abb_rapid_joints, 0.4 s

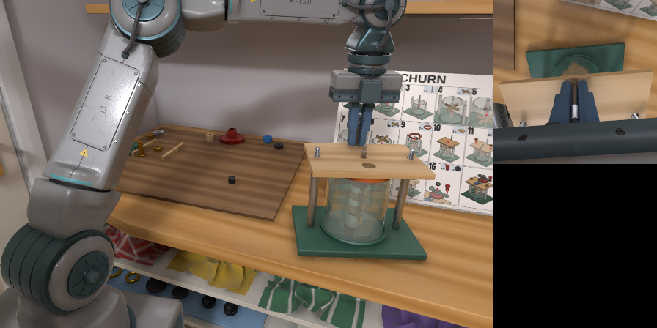R joints 16 30 -61 78 26 87 -84, 352 -426 177, 0 0 -100, 14 -99 0, 8. Torso joints 393. Base. Camera -259 -333 390, 89 17 -42, 19 -98 0
MoveAbsJ [16.4,30.0,-61.5,77.7,26.2,87.3,-83.5], vmax, fine, tool0;
g_MoveTo 7.6;
Set_torso [393.2];
Set_base [0.0,0.0,0.0];

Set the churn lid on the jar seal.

MoveAbsJ [16.5,30.0,-61.2,78.3,26.5,86.7,-83.7], vmax, fine, tool0;
g_MoveTo 19.6;
Set_base [0.1,0.0,0.0];
